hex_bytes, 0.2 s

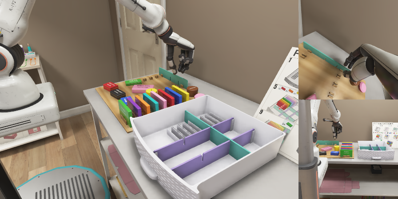R 127 299 901, 2 100 1, 88 -2 47, 16, tips 21 48 177, 34 85 178, 9 85 177, -14 57 94, -31 55 84. Base. Camera 406, -2 45 89, 100 5 0

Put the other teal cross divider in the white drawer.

A148BC83A800800800E23800800800800800800800800800800800800800800800800800800
